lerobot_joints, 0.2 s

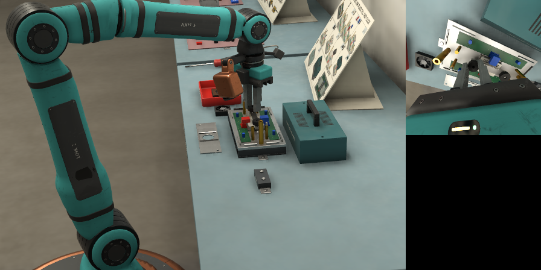R joints -1 -14 117 0 76 166, 511 6 72, 0 0 -100, 26 -96 0, 22. Base. Camera -268 -1447 782, 36 83 -43, 91 -42 -5
{"j1.pos": -0.9, "j2.pos": -13.6, "j3.pos": 116.9, "j4.pos": -0.1, "j5.pos": 76.5, "j6.pos": 165.6, "grip.pos": 20, "forward.pos": 0.0, "left.pos": 0.0, "turn_left.pos": 0.0}

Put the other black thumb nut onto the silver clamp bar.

{"j1.pos": -0.9, "j2.pos": -13.5, "j3.pos": 116.9, "j4.pos": -0.1, "j5.pos": 76.4, "j6.pos": 165.9, "grip.pos": 31, "forward.pos": -0.1, "left.pos": 0.0, "turn_left.pos": 0.0}
